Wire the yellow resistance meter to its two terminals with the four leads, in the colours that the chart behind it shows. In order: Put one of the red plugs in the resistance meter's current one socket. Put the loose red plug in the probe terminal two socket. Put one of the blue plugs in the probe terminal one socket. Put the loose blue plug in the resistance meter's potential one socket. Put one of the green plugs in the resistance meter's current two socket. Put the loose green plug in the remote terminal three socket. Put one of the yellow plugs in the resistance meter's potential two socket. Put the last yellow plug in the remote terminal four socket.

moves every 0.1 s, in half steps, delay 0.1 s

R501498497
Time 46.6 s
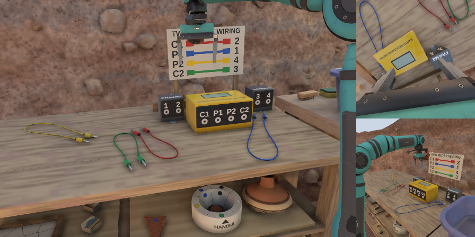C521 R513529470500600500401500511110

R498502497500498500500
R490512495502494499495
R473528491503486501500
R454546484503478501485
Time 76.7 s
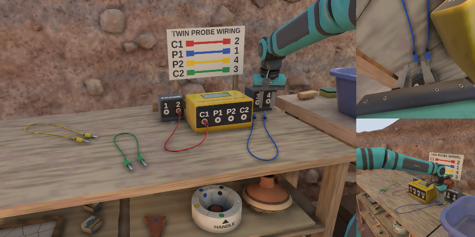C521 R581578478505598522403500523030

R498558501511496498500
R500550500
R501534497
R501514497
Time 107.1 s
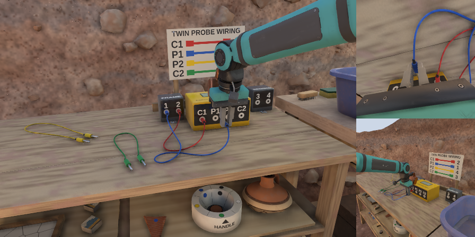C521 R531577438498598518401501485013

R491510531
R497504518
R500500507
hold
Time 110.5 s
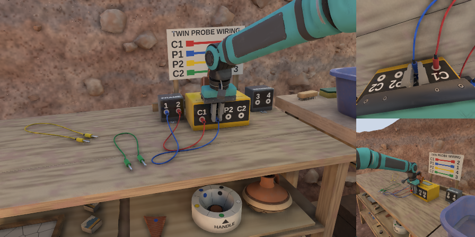C521 R528579453497598519401500485013

hold
R503498493
hold
hold
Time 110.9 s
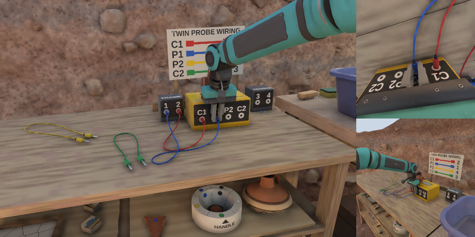C521 R528579453497598520401500485013

R502496496498500501511
hold
hold
hold
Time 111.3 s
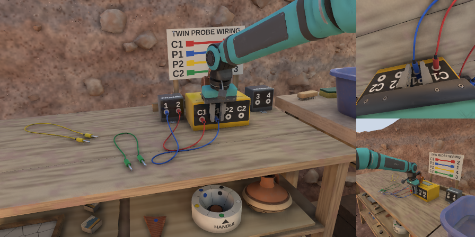C521 R528579453497598519401500485024

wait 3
R501490497
R503480493499498498500
R508456490499492498500
R516434488500482500500
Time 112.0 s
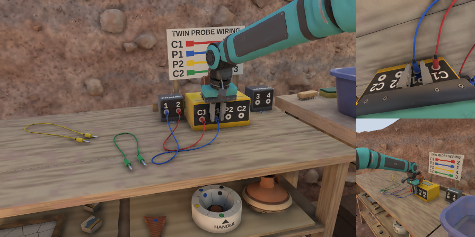C521 R529577452497598519401500484024

R531410485500466500500
R546398483500452500500
R565402483500442500500
R584418480500436500500
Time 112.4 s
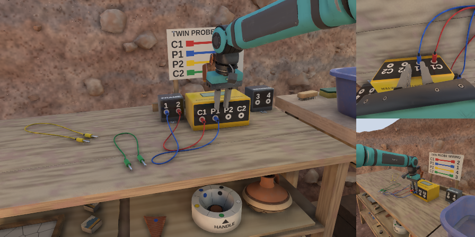C521 R534562450493598518407500463024

R606448477500432500500
R622470473500432500500
R633488471500432500500
R632494470499432498500
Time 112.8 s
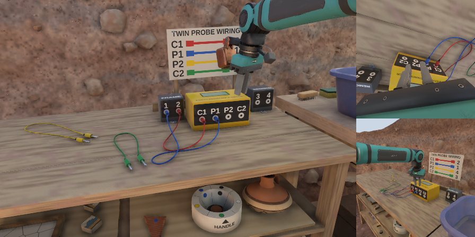C521 R553553446486598513430500429024

R605498468499430498500
R567500463499430498503
R505500459501430497500
R451500455501432497500
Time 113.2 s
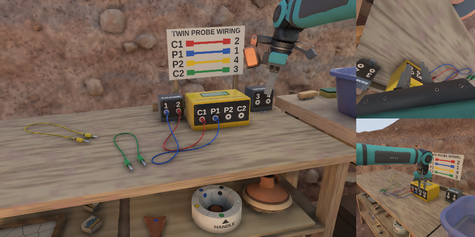C521 R570552440482598507466500406027

R403500454499432498500
R379500453497432499500
R366500452498432501500
R361498450500432500500
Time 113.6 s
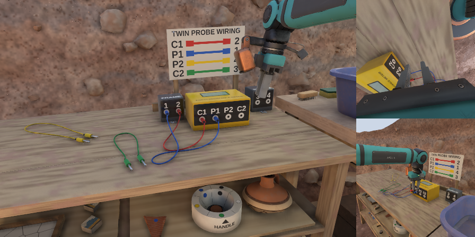C521 R554553433482598498508500400027

R361498450498432501500
R361498450498432501500
R362500452498432501500
R362500449499430503503
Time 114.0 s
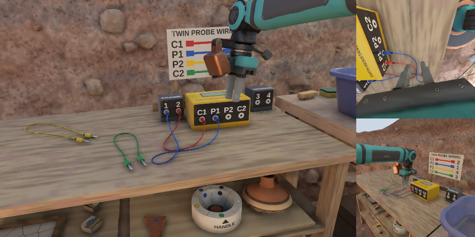C521 R529553424485598491548499412027

R362500449498430501500
R363500451498432501500
R362500452498432501500
R364500453499432503500
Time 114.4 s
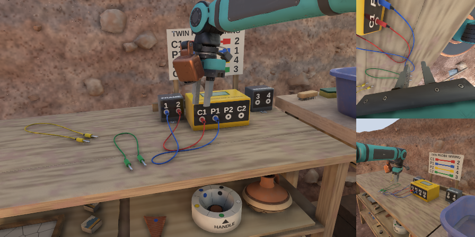C521 R505553416490598485580499440030

R363498451498432501500
R366502452498432501500
R371514456498432501500
R382530458498432501500
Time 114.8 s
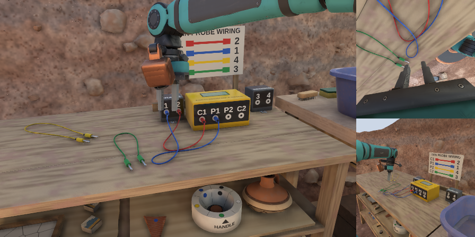C521 R481553408497598482598499479030

R398556465498432501500
R414578469498432501500
R433592476499438503500
R447590479499446503500
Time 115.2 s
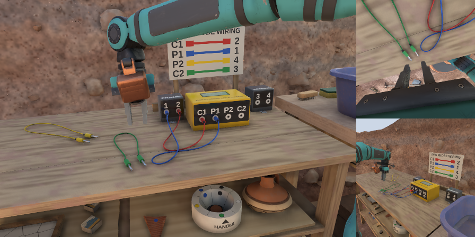C521 R463564402505598481598499521030

R464572484498460501500
R478548490500472500500
R491522494
R498508497
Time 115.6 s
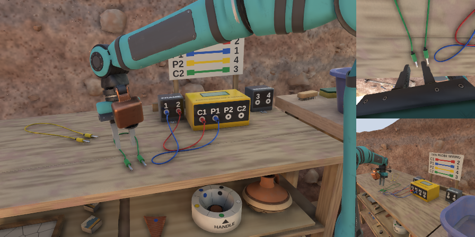C521 R457577400509598483590499544030

hold
hold
hold
hold
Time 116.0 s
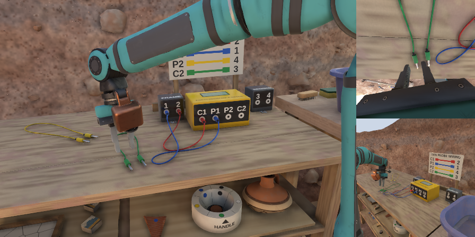C521 R456577400509598483590499545030

hold
hold
R503496498
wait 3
R501510497
R502524496
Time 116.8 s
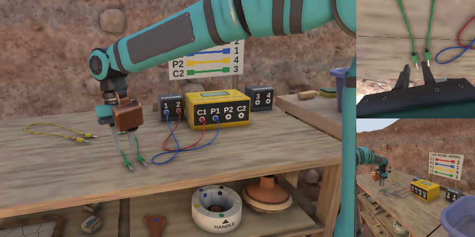C521 R457577400509598483590499544030

R503544493499500503500
R503554493
R504548495
R502532499
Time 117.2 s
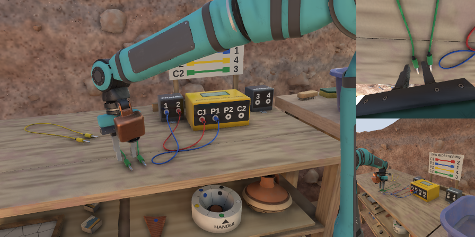C521 R457586399508598483590500544030

R502514499
R502504499500500500471
hold
hold
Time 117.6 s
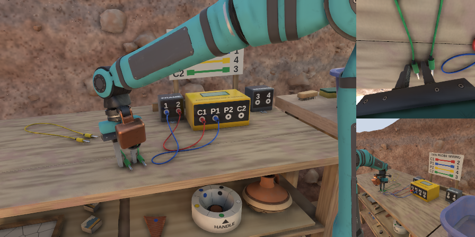C521 R457589400508598482590500544013

R501496497
hold
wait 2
R503488498502502499500
R506476499502506499500
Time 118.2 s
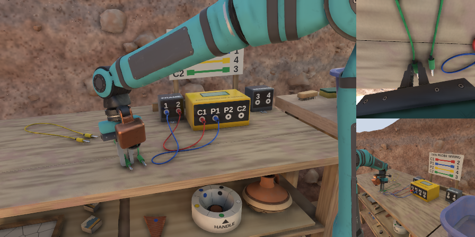C521 R457588399508598483590500544013

R515454502502518499500
R528438504500534500500
R549426510501556502500
R567424513500576500500
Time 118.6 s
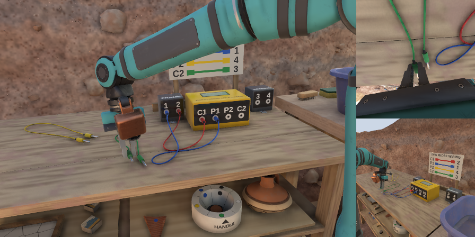C521 R461579400505598482596500527013

R586436517500590500500
R597452520498598501500
R606474523500600500500
R612486524500600500500
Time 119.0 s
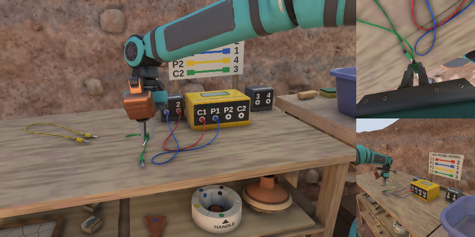C521 R477570404494598481595500469013

R616496527500600500500
R618498527500600500500
R618498527502600499500
R618498527502600499500
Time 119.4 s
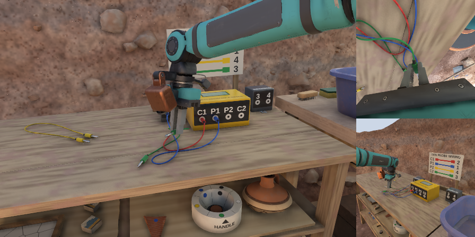C521 R498570409484598488559500420013

R620498529502602499500
R622498530502602499500
R622498530502602499500
R622498530502600499500
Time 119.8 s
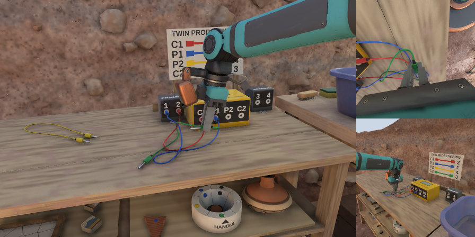C521 R519570414480598499500499400013

R621498531502600499500
R622498533501600497500
R614500542501600497500
R603504551501600497500
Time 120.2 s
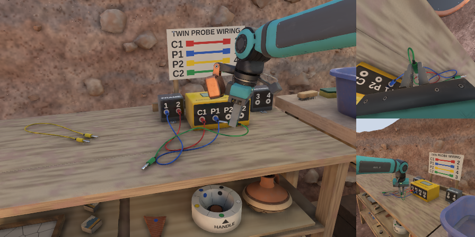C521 R540570420483598511442499419013

R583514569501600497500
R564522583501596497500
R541534592501584497500
R525540593501566497500
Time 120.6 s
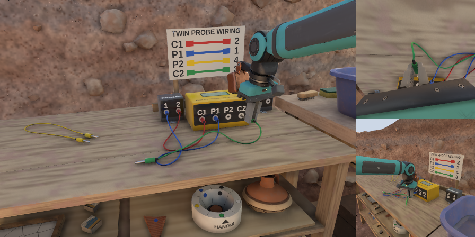C521 R553573433492598518406499466013

R510534581502542499500
R501524563502522499500
R497512540
R498506523
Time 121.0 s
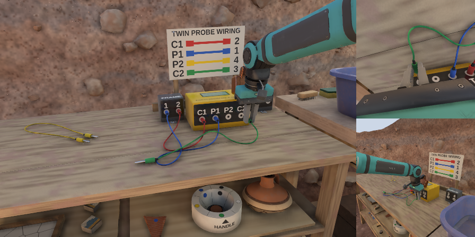C521 R555579446497598519401500485013

hold
R500500504
R500498500
R500498500500502500500
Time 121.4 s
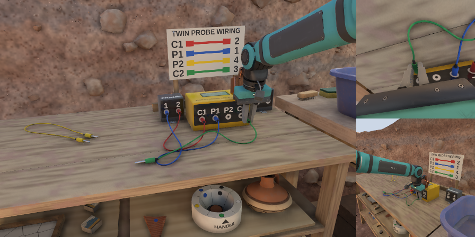C521 R554579447497598520401500485013

hold
hold
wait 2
R499496503
R497496507
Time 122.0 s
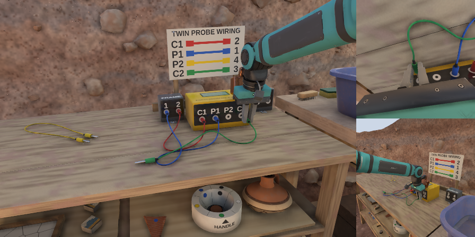C521 R554579448497598520401500485013

R497496514
R497498518
R497498521
R498498523
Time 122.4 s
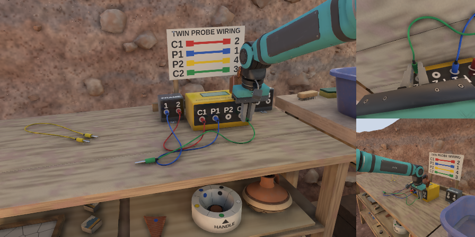C521 R554579451497598519401500485013

R497498518
R497498514
R497498514
R497498514
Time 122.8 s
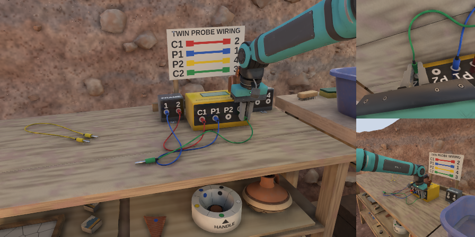C521 R553579454497598519401500486013

R499498513
R498498515503498501500
R496498517
R496498517
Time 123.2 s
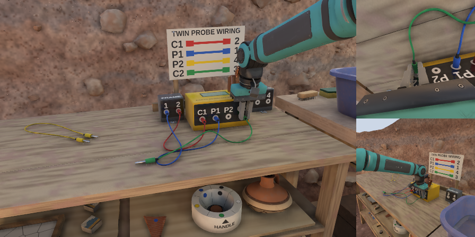C521 R554579455497598519401500485013

R495496515
R495496515
hold
hold
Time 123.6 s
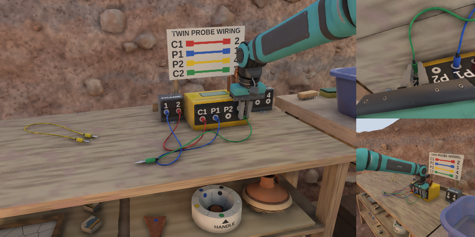C521 R554579457497598518401500484013

R494496506
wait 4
R495496508
R496496509
R496498512504500502500
hold
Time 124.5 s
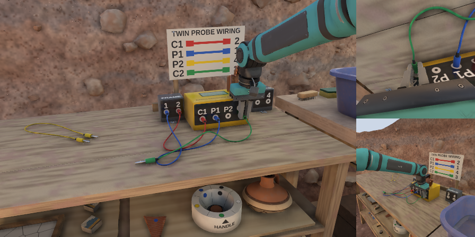C521 R554579457497598518401500484013

R496498509
R497498507504500500500
hold
hold
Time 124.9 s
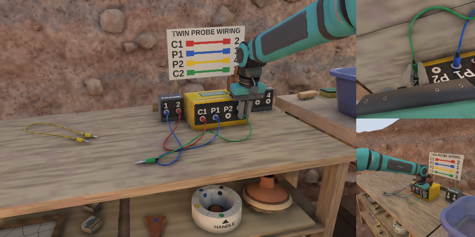C521 R554579458497598518401501483013

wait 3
R498496501504498502500
R501496494504496502500
R503496489504494502500
R505496485503494501500
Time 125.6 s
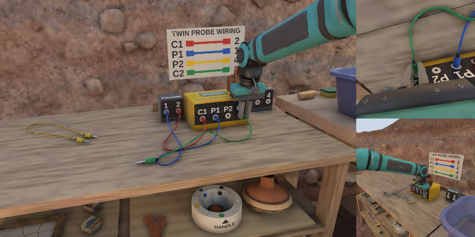C521 R554579458496598520402500481013

R502494492
R499494503500496500500
R493494523
R492496536
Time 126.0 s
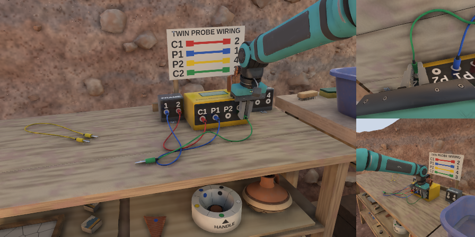C521 R554579458496598519402500479013

R492496536
hold
R495496508
R496496498
